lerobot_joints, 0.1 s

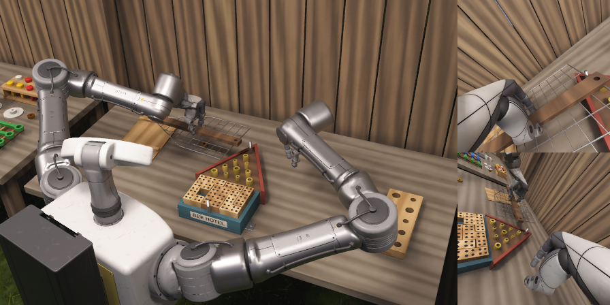R joints 87 67 -63 116 95 -61 17, 619 -129 172, 0 0 -100, 59 81 0, 11, tips 15 31 135, 17 70 135, 7 47 80, -11 44 71. L joints 99 76 -90 128 66 -73 89, 625 242 133, 0 0 -100, -99 -17 0, 12, tips 15 -31 134, 17 -68 135, 7 -49 67, -11 -46 61. Torso joints 580. Base. Camera -511 -834 1188, 62 51 -60, 61 -79 -4
{"right_j1.pos": 86.9, "right_j2.pos": 67.4, "right_j3.pos": -63.3, "right_j4.pos": 116.3, "right_j5.pos": 95.2, "right_j6.pos": -60.7, "right_j7.pos": 17.4, "right_grip.pos": 10, "right_thumb_x.pos": 15.4, "right_thumb_y.pos": 31.3, "right_thumb_z.pos": 134.5, "right_index_x.pos": 16.5, "right_index_y.pos": 69.9, "right_index_z.pos": 135.4, "right_middle_x.pos": 6.6, "right_middle_y.pos": 46.9, "right_middle_z.pos": 80.1, "right_ring_x.pos": -10.5, "right_ring_y.pos": 43.8, "right_ring_z.pos": 71.4, "left_j1.pos": 98.9, "left_j2.pos": 75.9, "left_j3.pos": -90.1, "left_j4.pos": 127.8, "left_j5.pos": 66.2, "left_j6.pos": -73.0, "left_j7.pos": 88.7, "left_grip.pos": 11, "left_thumb_x.pos": 15.3, "left_thumb_y.pos": -30.6, "left_thumb_z.pos": 133.7, "left_index_x.pos": 16.9, "left_index_y.pos": -68.0, "left_index_z.pos": 135.0, "left_middle_x.pos": 7.1, "left_middle_y.pos": -48.7, "left_middle_z.pos": 67.3, "left_ring_x.pos": -10.7, "left_ring_y.pos": -46.2, "left_ring_z.pos": 60.6, "t1.pos": 579.7, "forward.pos": 0.0, "left.pos": 0.0, "turn_left.pos": 0.0}

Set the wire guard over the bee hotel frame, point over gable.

{"right_j1.pos": 87.0, "right_j2.pos": 67.4, "right_j3.pos": -63.3, "right_j4.pos": 116.3, "right_j5.pos": 95.3, "right_j6.pos": -60.8, "right_j7.pos": 17.4, "right_grip.pos": 11, "right_thumb_x.pos": 15.8, "right_thumb_y.pos": 31.8, "right_thumb_z.pos": 133.7, "right_index_x.pos": 16.3, "right_index_y.pos": 69.5, "right_index_z.pos": 135.3, "right_middle_x.pos": 6.2, "right_middle_y.pos": 46.9, "right_middle_z.pos": 80.2, "right_ring_x.pos": -10.6, "right_ring_y.pos": 43.8, "right_ring_z.pos": 71.5, "left_j1.pos": 98.5, "left_j2.pos": 75.9, "left_j3.pos": -88.8, "left_j4.pos": 128.5, "left_j5.pos": 67.1, "left_j6.pos": -67.7, "left_j7.pos": 81.2, "left_grip.pos": 0, "left_thumb_x.pos": 18.3, "left_thumb_y.pos": -63.6, "left_thumb_z.pos": 120.8, "left_index_x.pos": 22.7, "left_index_y.pos": -35.1, "left_index_z.pos": 119.9, "left_middle_x.pos": 7.1, "left_middle_y.pos": -47.9, "left_middle_z.pos": 68.0, "left_ring_x.pos": -10.7, "left_ring_y.pos": -45.7, "left_ring_z.pos": 60.5, "t1.pos": 579.5, "forward.pos": 0.0, "left.pos": 0.0, "turn_left.pos": 0.0}
